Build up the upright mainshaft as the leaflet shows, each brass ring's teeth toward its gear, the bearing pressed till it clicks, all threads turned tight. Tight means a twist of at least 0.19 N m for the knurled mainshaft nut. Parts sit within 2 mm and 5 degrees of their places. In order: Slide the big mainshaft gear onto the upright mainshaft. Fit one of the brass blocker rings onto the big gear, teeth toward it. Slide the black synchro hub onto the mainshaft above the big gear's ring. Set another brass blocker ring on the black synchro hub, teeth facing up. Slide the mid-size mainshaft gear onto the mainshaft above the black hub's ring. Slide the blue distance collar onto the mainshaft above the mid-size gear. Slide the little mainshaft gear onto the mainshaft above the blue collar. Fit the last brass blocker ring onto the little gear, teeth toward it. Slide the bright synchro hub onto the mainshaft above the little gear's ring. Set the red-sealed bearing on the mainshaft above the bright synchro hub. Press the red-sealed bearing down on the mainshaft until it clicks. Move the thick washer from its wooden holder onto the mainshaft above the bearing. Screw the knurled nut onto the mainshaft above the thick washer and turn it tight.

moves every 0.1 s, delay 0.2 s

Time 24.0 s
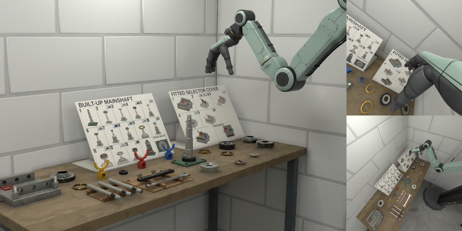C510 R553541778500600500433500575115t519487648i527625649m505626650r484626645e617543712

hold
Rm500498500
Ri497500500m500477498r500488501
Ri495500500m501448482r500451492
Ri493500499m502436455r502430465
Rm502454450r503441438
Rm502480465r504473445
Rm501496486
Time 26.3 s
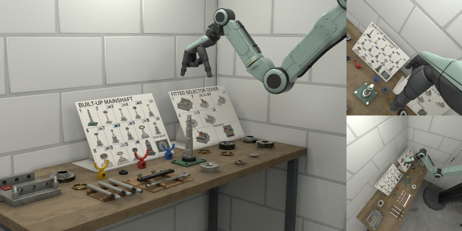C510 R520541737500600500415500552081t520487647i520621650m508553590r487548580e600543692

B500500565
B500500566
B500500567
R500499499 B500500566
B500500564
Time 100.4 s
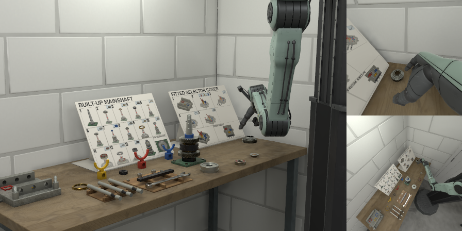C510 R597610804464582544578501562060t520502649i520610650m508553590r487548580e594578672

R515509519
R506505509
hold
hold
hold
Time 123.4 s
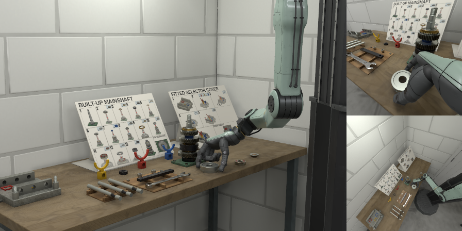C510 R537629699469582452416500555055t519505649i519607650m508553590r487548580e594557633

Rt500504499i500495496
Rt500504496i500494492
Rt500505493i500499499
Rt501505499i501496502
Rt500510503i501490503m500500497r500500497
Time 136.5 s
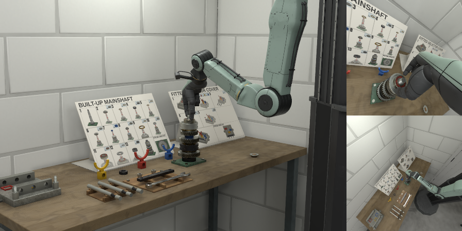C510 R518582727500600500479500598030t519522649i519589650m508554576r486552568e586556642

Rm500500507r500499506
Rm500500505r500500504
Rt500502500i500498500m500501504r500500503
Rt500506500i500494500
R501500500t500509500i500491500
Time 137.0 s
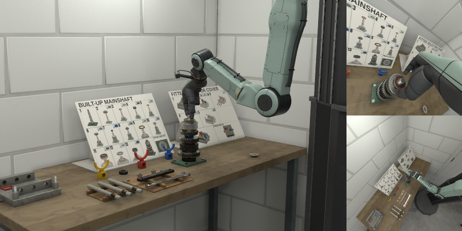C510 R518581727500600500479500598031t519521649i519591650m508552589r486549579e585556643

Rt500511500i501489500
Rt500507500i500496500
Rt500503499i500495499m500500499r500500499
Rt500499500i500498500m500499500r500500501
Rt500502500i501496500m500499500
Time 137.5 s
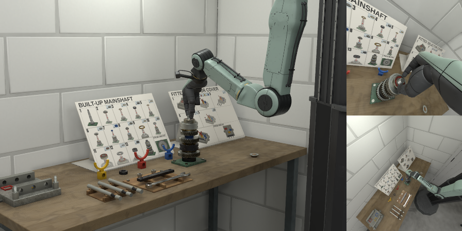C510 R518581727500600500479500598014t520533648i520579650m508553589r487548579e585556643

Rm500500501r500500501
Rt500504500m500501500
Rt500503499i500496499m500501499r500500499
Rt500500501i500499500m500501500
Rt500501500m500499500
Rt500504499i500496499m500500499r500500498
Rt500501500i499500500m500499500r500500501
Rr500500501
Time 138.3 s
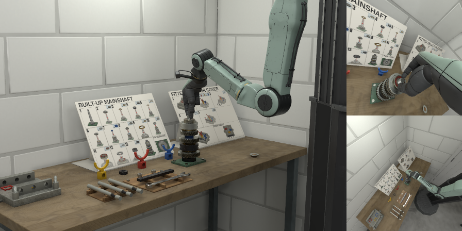C510 R518581727500600500479500598007t520537648i521575650m508552589r487548579e585556643

Ri500503501m500500501
Rt500499500
R500503500i500501500
R500506500
R500507500
R500507499
R500511499
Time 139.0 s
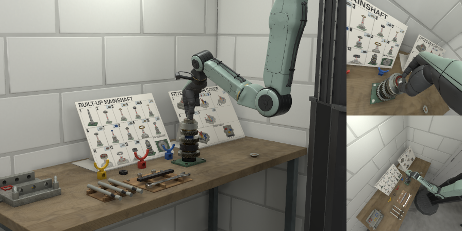C510 R518583728500600501479499598009t519536649i521575650m508552590r487548580e586556642

R500514499
R501517499t501505499i500497499m500500499r500500499
R501521499t501507499i501496499m500500497r500500497
R501524499m500500496
R500526499r500501497
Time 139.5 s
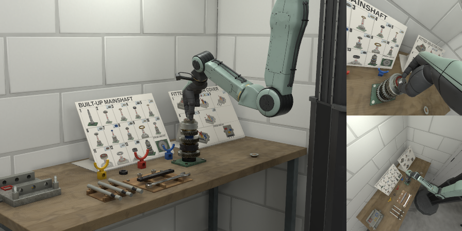C510 R518583727499600502479498598009t519535648i521575649m508553589r487548579e586556642

Rm500500498
R500527499
hold
hold
R501521499
R501515499
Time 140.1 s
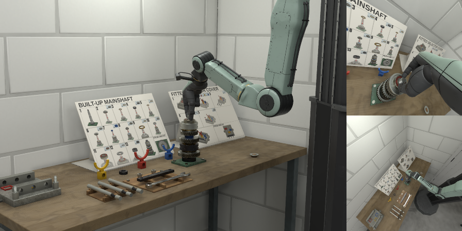C510 R518583727499600501480499598010t519535648i521575649m508553585r487549576e586556642

R500508498t501509498i500496500
R500502498t501511497i500495499m500500499r500500499
R501496498i501494499
R501492499t502511497i501493498m500500498r500500498
R500493500m500500498
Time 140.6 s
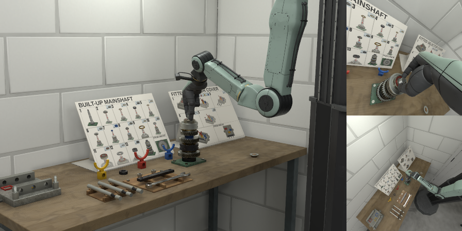C510 R518583727500600501479499598007t519536648i521573649m508553585r487549575e586556642

Rt501507498i501493498m500500497r500501497
Rt500508498i501492498m500500497r500501497
Rt500509498i501491498m500500496r500501497
Rr500500497
Rt500502500i500500501m500500499
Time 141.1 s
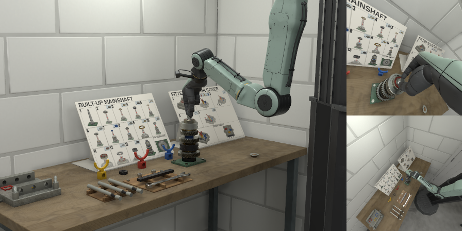C510 R518581727500600500479500598002t520541647i521572649m508553581r486550571e585556643

Rt500484504i499516503m500500502r500500501
Rt499464504i498536503m500500506r500499505
Rt500455501i498540501r500498508
Rt501462496i500532497m499500507r500498508
Rt501478495i501520495m499500506
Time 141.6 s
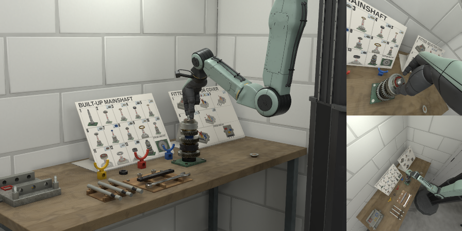C510 R518581727500600500479500598051t519509652i519605653m508553584r487549574e585556643

Ri500511497
hold
hold
hold
hold
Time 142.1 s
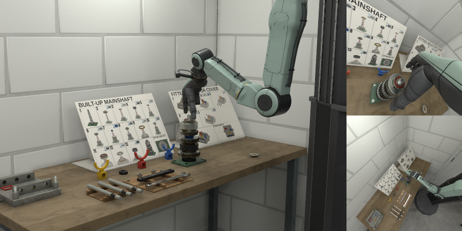C510 R518581727500600500479500598083t520487647i519625648m507553590r487548579e585556643

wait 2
R507495501500502501500t499507502i500499501
R517490504499504502500t500511502i500496502
R529490507499506504500t500513501i500493501
R540494509499509507500t500512500i500490501
R550503511499513509500t500510499i500489500
R556513512500516511500t500510500
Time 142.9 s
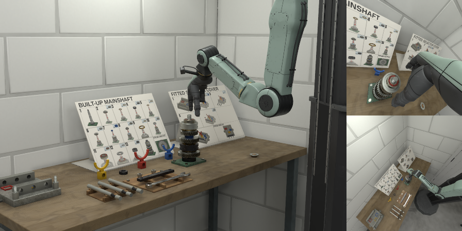C510 R525578729497600499485500599070t520497649i519621650m507553590r487548579e588556641

R556523512501518512500t500509497i500494499
R555530512501518512500t500510490i500492500
R553535512502518511500t502511483i500490496
R551537512504518511500t502508484i500490490
R549540511505518510500i501490485
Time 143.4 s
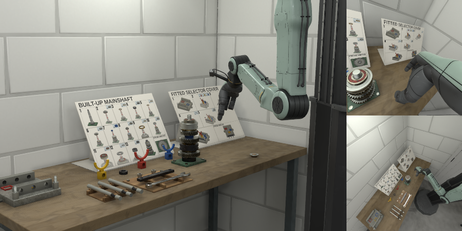C510 R553586735475597503514501599046t520514645i520606650m507553590r487548579e597556626

R549541510505518510500t500504496i502491485
R547542509505517510500t500504498i501495498
R545542509505516509500t501514496i501490502m501500497r500501498
R540538508505514506500t501500500i500499497m501500500r500500501
R533532507505512505500t500498501i501501494r500500501
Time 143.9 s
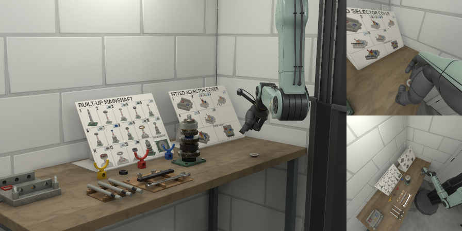C510 R582609743457587522548501588026t522526629i521589635m507553590r487548579e592555616

R524525505504508503500m500500501
R516517503502505501500i500500499
R508509502501503500500t500499500
hold
hold
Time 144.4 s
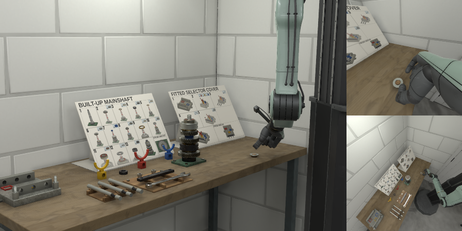C510 R596622746455582535561500579025t522526629i522588631m508553589r487548580e590555618

R500500500
R500501500t500498500i500502500
R496504503t500497500i500503500
R492508507
R489514509
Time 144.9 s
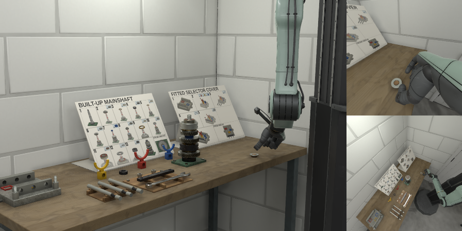C510 R597623746455582536562499579025t522525629i522587630m508553589r487548580e590555619

R487517510
R490516507
R495514503
R498507502
R500502500
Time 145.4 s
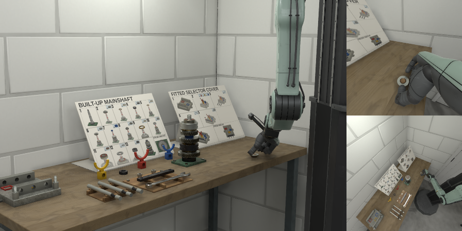C510 R591631751455582535562499579029t522523629i522590631m508553589r487548580e592556625

hold
hold
Rt500501500i500499500
Rt500504500i500495500
hold
Rt500505500i500495500
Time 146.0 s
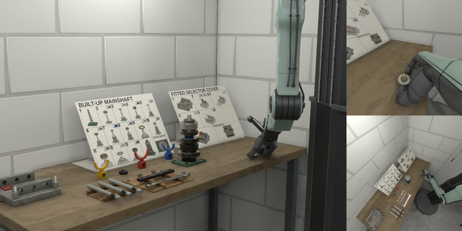C510 R591632751455582536562499579027t522524629i522588630m508553589r487548580e592556625

Rt500504500i501495500
Ri501495500
Rt500502500i501495500
Rt500499499i500499499
R500500500t500501499i500497499m500500498r500500498
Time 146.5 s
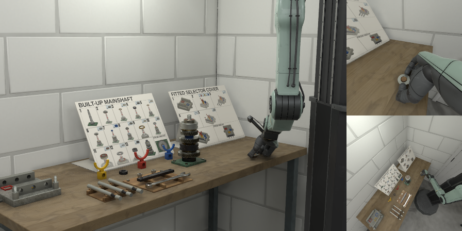C510 R591632751455582536562499579019t522529629i523582631m508553589r487548580e592556625

Rt501504498i501495497m500499496r500500496
hold
Rt500506498i501493497m500500496r500500496
Rm500500496r500500497
Ri501492498m500500496r500500497
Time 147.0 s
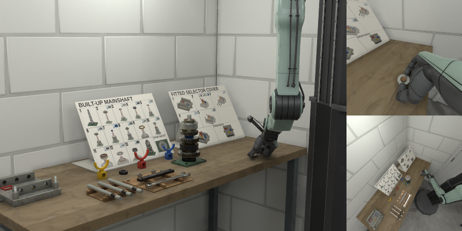C510 R591632751455582536562499579018t523529629i523582630m508552586r487548576e592556625

Rm500500496r500501497
R500499500
R499492500500499500500m500500496r500501497
R498483500500497500500
R493471498500494500500m500501497r500501497
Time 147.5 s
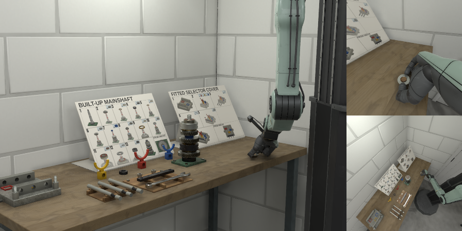C510 R591632751455582535561499579018t522529629i523582631m508552580r487549571e592556625

R487462496500491500500
R477455493500487501500
R467451490500484501500m500501499r500501499
R459452489500482500500
R454455487499481500500
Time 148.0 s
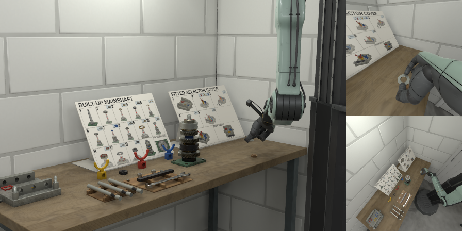C510 R581610748449582526545499589019t522529629i523582631m508553576r487551568e592555619

R451459486499481501500
R448462485500481501500
R446465484500480501500
R444468484499480501500
R442473484499480502500
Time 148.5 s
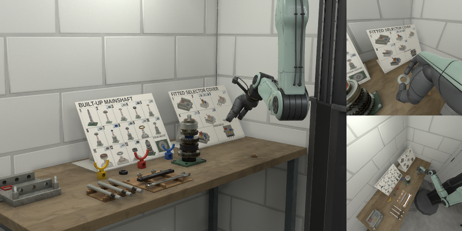C510 R553587739444583507511499599019t522529629i523582631m508554575r486551567e595556620

R442478484500480502500
R446486484500482501500
R453495486499484501500
R465502490499488501500
R476506493500493501500
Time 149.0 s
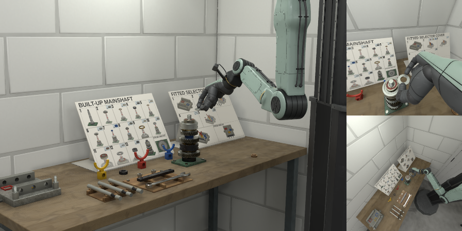C510 R524578729445583487477500597019t522529629i523582631m508554575r486551567e595557631

R488505496500497501500
hold
R500500500
hold
R500501500
